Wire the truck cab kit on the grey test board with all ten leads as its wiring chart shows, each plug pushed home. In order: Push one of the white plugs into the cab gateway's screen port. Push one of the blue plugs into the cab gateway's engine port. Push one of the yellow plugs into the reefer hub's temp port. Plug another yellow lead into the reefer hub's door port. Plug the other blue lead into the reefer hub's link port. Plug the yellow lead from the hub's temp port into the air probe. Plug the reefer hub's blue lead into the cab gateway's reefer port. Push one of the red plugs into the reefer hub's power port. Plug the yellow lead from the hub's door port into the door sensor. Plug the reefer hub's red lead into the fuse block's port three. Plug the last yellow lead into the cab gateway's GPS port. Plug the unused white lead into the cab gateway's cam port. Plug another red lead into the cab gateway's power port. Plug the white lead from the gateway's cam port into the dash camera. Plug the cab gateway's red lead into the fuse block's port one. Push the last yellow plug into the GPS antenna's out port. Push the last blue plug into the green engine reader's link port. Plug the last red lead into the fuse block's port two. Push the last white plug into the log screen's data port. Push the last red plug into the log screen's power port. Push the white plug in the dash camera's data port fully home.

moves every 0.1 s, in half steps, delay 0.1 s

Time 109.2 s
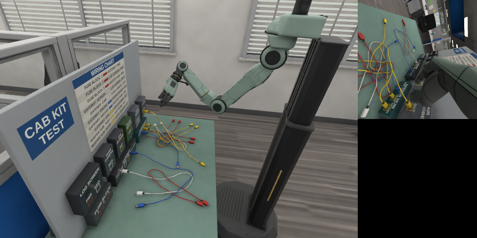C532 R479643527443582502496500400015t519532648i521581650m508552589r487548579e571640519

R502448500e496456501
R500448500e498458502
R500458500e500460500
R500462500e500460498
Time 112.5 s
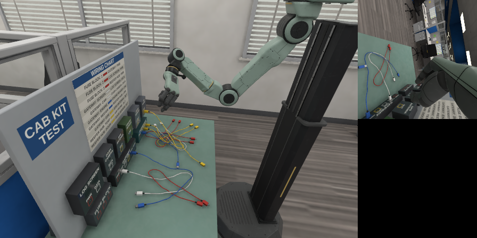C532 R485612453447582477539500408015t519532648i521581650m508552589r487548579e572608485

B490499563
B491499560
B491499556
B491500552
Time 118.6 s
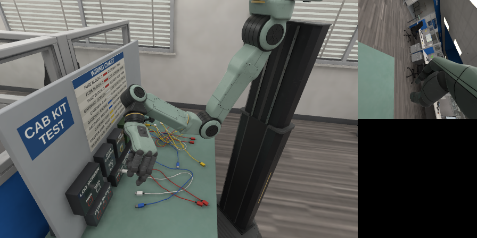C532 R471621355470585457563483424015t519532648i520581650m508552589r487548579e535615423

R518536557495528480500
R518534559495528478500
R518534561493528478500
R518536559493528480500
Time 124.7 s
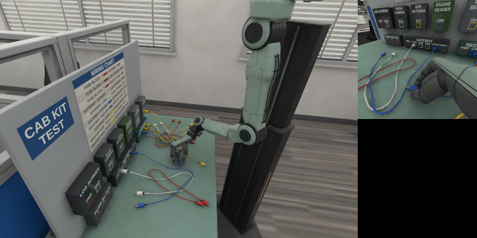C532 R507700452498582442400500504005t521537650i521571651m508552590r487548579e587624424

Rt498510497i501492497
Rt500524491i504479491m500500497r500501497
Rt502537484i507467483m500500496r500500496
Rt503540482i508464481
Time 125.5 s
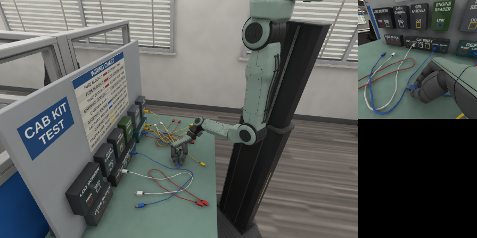C532 R507701451498582442400500504001t522540649i522568650m508552583r487549574e587624424

Rm500500496r500501497
R500500498
R498482498i507463480m500500497r500501497
R496462500500502500500t502536484i506465482m500501497
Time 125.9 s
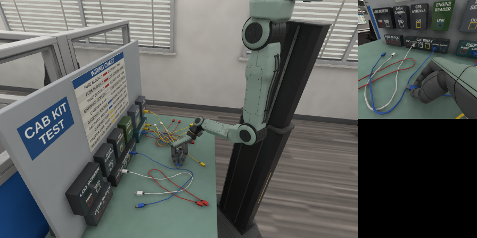C532 R507700451498582442400500504001t521540649i522568650m508552579r487550570e587624424

R492450505502510498500t502529489i505472487m500501497r500501497
R483448511502520496500t501522493i504479492m500501497r500501498
R475454514500528496500t501520493i503480492m500501498r500502498
R469462516500534496500t502524491i504476490m500501500r500501500
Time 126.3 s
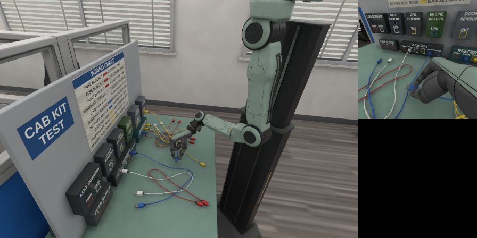C532 R504689453493583444401502515002t521540649i523569650m508554575r486551567e590623420

R467468516500536496500t503528489i504472487
R469470516500536496500t504532487i506469485m500500501
R471476516502538496500t505535485i506465483
R471482516502538496500t505539482i507463480
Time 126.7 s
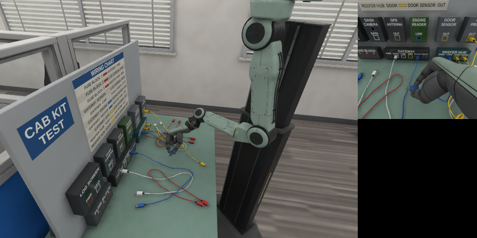C532 R497683456483583447408505538002t520540649i522569650m508555575r486552567e595622418

R469486518502536498500
R469490518502536496500
R467496520500536496500t505538483
R467500520500536498500
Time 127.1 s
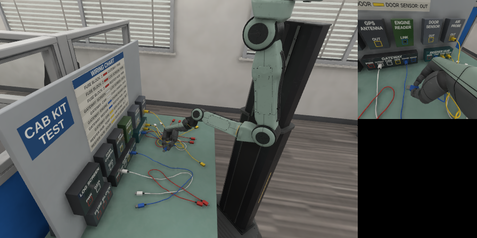C532 R489679461471585455424508565001t520541649i522569650m508554575r486552567e600621419

R469502518500536496500
R471502518500536496500
R473502516502536496500
R477502513502536496500
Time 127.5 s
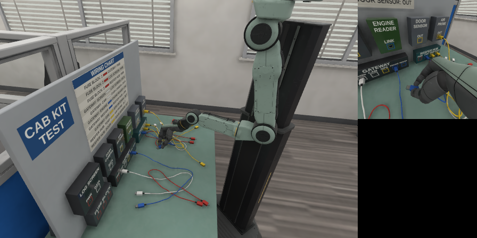C532 R482680466462585465445510583001t520541649i522569650m508554575r486552567e601622425

R479502511502534498500
R481502509502534498500t506538483
R484502507504536500500
R488502503506536502500
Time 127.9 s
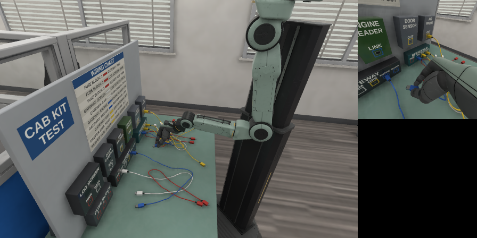C532 R477680469455586477469509595001t520541649i522569650m508554575r486552567e599623430

R488504501506536502500
R488504501506536504500
R488508497505536508500
R486508495507534510500
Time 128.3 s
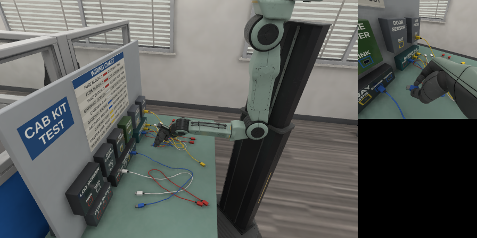C532 R474681470448585495497504600001t520541649i522569650m508554575r486552567e594624435

R472520498507526508500
R450534505504516506500t506534485i506466483
R439540508502508502500t506530488i505470486
R439534508t506526490i505473488
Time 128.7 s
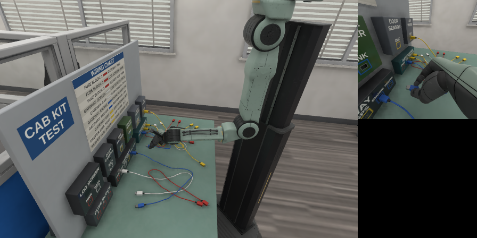C532 R465686471443582508514500599002t521541649i522569650m508554575r486552567e584625437

R449524507t505530488i505470486
R464516506t505534486i507467484
R480508503t504538483i508463481
Ri508463480
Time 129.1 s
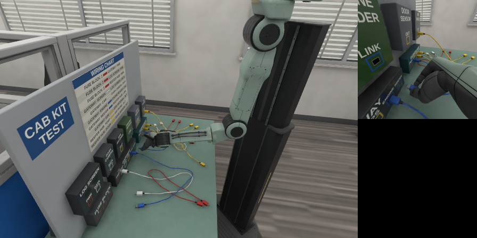C532 R455692472443582508514500599002t523541649i522569650m508554575r486552567e571625437

R500500500t504534486i507466484
Rt502527490i505473488m500500499r500501499
Rt502520493i504480492
Rt501518495i503481493
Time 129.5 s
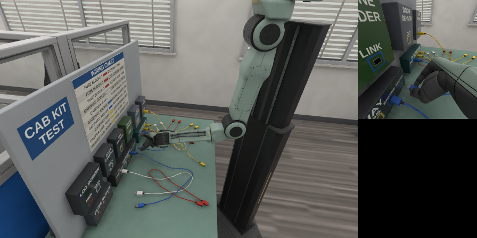C532 R455692472443582508514500599002t523540649i522569650m508554575r486552567e569625437

Rr500499500
Rm500500501
hold
hold
R490500501502500500500
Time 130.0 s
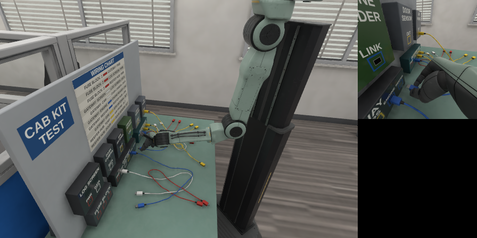C532 R455692472443582508514500599003t523540649i521569650m508554575r486552566e569625437

R476500504506498500500
R476498504506498500500
R484500503
R490498501502500500500
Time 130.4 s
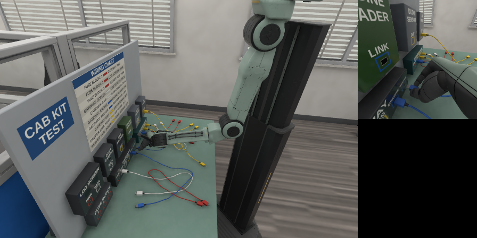C532 R451692473443582510513497599003t523540649i521569650m508554575r486552566e566625437

R492498501
R490500501
R488500501
R490500501
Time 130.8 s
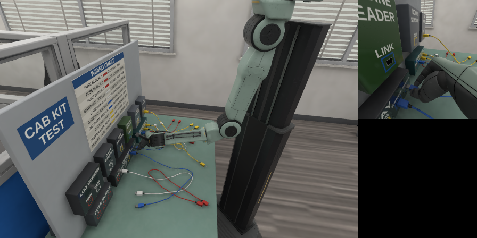C532 R449692473443582511513496599003t523540649i521569650m508554575r486552566e563624437

Rt502521492i504478491r500500501
Rt503525491i505474489
Rt503529489i506471487
Rt504532486i507467484
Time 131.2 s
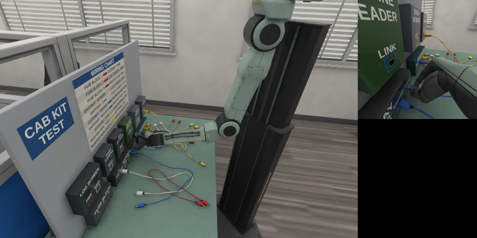C532 R448692473443582511513496599002t522540649i521569650m508554575r486552567e562624437

Rt504536484i507464481
Rt504538483i508462480
R494500498500506500500
R490500495500516500500
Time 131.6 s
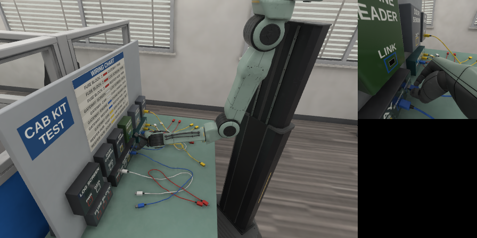C532 R448692473443582511513496599001t522541649i522569650m508554575r486552567e562624437

R486502495500520500500
R482502497500518500500
R480502497500512500500
R478504499
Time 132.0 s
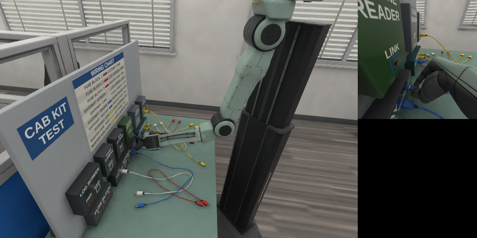C532 R447692473445582518524496597001t521541649i521569650m508554575r486552567e555623436

R476504500
R474504500498500500500t505537483i508462480
R478504501
hold
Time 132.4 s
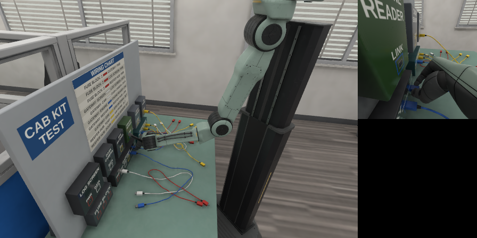C532 R445692473446582520528496596001t518542648i521570651m508554575r486552567e552622436

hold
R494504502500488502500
R506500504500478502500
R506500504500484500500
